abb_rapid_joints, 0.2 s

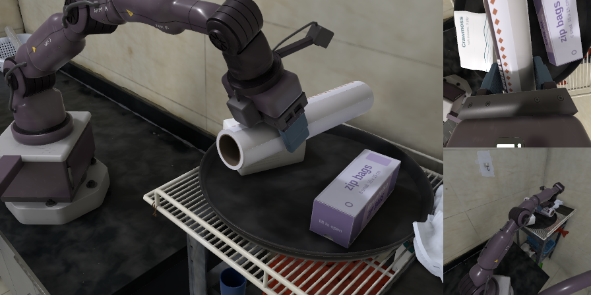R joints 37 51 -12 37 37 88 97, 483 -304 1154, 36 30 -88, 64 -77 0, 56. Camera 409 -832 1447, -1 85 -52, 100 1 0
MoveAbsJ [36.6,51.4,-12.0,37.3,37.1,88.5,96.5], vmax, fine, tool0;
g_MoveTo 56.3;

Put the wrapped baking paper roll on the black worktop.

MoveAbsJ [36.7,51.5,-11.9,36.6,37.3,88.9,96.9], vmax, fine, tool0;
g_MoveTo 50.3;
